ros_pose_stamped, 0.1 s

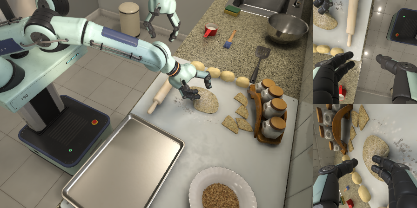R 882 182 74, 58 42 -70, -56 -41 -72, 38, tips 0 -31 177, 15 29 178, -15 30 178. L 626 310 180, 7 0 -100, -96 -26 -7, 62, tips 0 43 176, 15 -41 178, -15 -41 178. Camera 983 -450 735, -27 56 -78, 88 47 2
right_pose: {position: {x: 0.8819, y: 0.1822, z: 0.0737}, orientation: {x: -0.821, y: 0.418, z: -0.177, w: 0.347}}
right_gripper: {position: 0.0382}
right_thumb: {thumb_x: 0.0000, thumb_y: -0.0312, thumb_z: 0.1767}
right_index: {index_x: 0.0152, index_y: 0.0292, index_z: 0.1781}
right_middle: {middle_x: -0.0152, middle_y: 0.0299, middle_z: 0.1778}
left_pose: {position: {x: 0.6256, y: 0.3101, z: 0.1801}, orientation: {x: -0.792, y: 0.609, z: -0.028, w: 0.021}}
left_gripper: {position: 0.0616}
left_thumb: {thumb_x: 0.0000, thumb_y: 0.0427, thumb_z: 0.1760}
left_index: {index_x: 0.0152, index_y: -0.0413, index_z: 0.1780}
left_middle: {middle_x: -0.0152, middle_y: -0.0413, middle_z: 0.1780}

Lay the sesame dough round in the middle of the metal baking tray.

right_pose: {position: {x: 0.8637, y: 0.1691, z: 0.0729}, orientation: {x: -0.838, y: 0.425, z: -0.157, w: 0.303}}
right_gripper: {position: 0.0376}
right_index: {index_x: 0.0152, index_y: 0.0294, index_z: 0.1782}
right_middle: {middle_x: -0.0152, middle_y: 0.0292, middle_z: 0.1777}
left_pose: {position: {x: 0.6254, y: 0.3102, z: 0.1803}, orientation: {x: -0.792, y: 0.609, z: -0.028, w: 0.021}}
left_gripper: {position: 0.0622}
left_thumb: {thumb_x: 0.0000, thumb_y: 0.0430, thumb_z: 0.1761}
left_middle: {middle_x: -0.0152, middle_y: -0.0417, middle_z: 0.1780}
